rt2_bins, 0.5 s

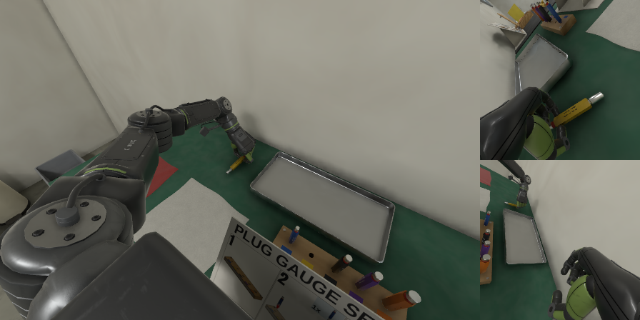R 433 -341 305, 11 13 -98, 63 76 18, 17, tips 17 24 106, 17 69 107, 6 43 74, -10 40 66, -22 39 59. L 531 364 8, 11 -2 -99, 11 99 0, 6, tips 17 -32 106, 18 -61 107, 7 -45 63, -10 -41 56, -22 -41 51. Base. Camera 88 48 582, 55 41 -73, 60 -80 0

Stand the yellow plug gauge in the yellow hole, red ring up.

0 128 128 128 128 128 128 210 128 128 128 128 128 128 128 128 128 128 128 128 128 128 128 118 130 155 131 141 128 246 128 130 128 128 126 129 128 129 131 128 128 131 128 128 130 128 128 128
